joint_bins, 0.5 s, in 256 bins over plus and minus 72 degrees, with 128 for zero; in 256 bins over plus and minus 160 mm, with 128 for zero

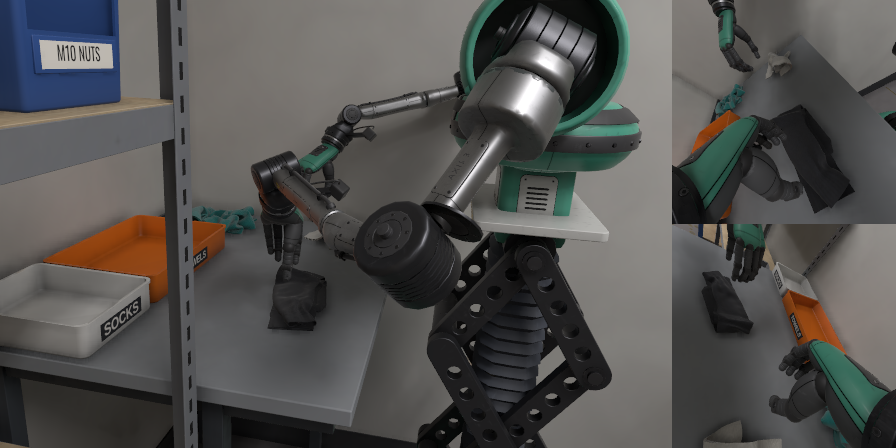R joints 29 78 -47 108 93 -43 -33, 420 -292 138, 0 -1 -100, 63 77 0, 40, tips 15 19 124, 21 74 125, 4 75 125, -13 75 122, -28 77 109. L joints 26 35 -46 108 62 -68 -34, 379 36 97, 0 1 -100, -18 98 1, 67, tips 15 -6 125, 21 -88 125, 4 -88 126, -13 -89 122, -27 -88 109. Torso joints 380. Base. Camera 106 942 470, 20 -94 -29, -97 -22 5

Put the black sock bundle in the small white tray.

128 128 128 128 128 128 128 106 128 128 128 128 128 128 128 128 128 128 128 128 128 128 128 127 119 121 120 119 134 129 180 128 128 128 128 128 128 128 128 128 128 128 128 128 128 128 128 128 128 128
